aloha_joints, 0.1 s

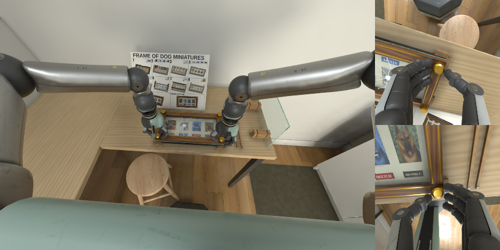R joints 103 27 -122 110 -62 2 -100, 468 -135 60, 0 -1 -100, 1 -100 1, 24, tips 0 -21 144, 23 21 146, 0 21 146, -23 17 145. L joints 94 39 -110 109 -71 -2 82, 485 178 60, 1 -4 -100, -22 98 -4, 27, tips 0 23 145, 23 -19 146, 0 -22 147, -23 -18 145. Torso joints 714. Base. Head 4 54. Camera 128 6 650, 58 4 -82, 7 -100 0
[1.639, 0.674, -1.915, 1.896, -1.231, -0.043, 1.424, 0.21, 0.000, 0.023, 0.145, 0.023, -0.019, 0.146, 0.000, -0.022, 0.147, -0.023, -0.018, 0.145, 1.794, 0.470, -2.129, 1.926, -1.090, 0.035, -1.742, 0.19, 0.000, -0.021, 0.144, 0.023, 0.021, 0.146, 0.000, 0.021, 0.146, -0.023, 0.017, 0.145, 0.714, 0.000, 0.000, 0.000, 0.070, 0.951]

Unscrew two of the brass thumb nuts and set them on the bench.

[1.695, 0.651, -1.974, 1.895, -1.195, 0.004, 0.981, 0.27, 0.000, 0.028, 0.145, 0.023, -0.023, 0.146, 0.000, -0.025, 0.147, -0.023, -0.023, 0.146, 1.762, 0.477, -2.065, 1.903, -1.150, 0.049, -1.295, 0.26, 0.000, -0.026, 0.144, 0.023, 0.024, 0.146, 0.000, 0.025, 0.146, -0.023, 0.023, 0.146, 0.708, 0.000, 0.000, 0.000, 0.068, 0.950]
